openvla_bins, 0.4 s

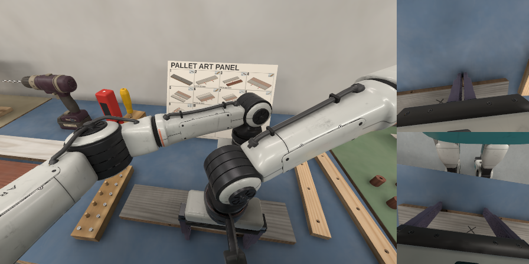R 44 253 380, 0 76 65, -99 -8 10, 128. L 111 170 478, -2 84 54, 99 8 -10, 6. Base. Head 0 40. Camera 452, 0 -77 -64

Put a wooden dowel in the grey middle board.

129 127 132 128 128 128 255 127 132 123 127 128 128 0 128 128 128 128 128
